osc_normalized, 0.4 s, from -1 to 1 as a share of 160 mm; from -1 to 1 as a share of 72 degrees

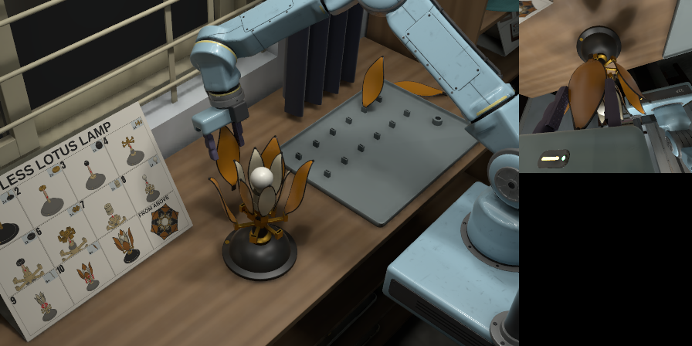R 566 203 230, -29 0 -96, -14 -99 4, 53. Base. Camera -196 982 1139, 49 -55 -67, -73 -68 2

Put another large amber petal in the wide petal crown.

[-0.136, 0.042, -0.046, 0.004, 0.010, 0.063, -0.21, 0.000, 0.000, 0.000]
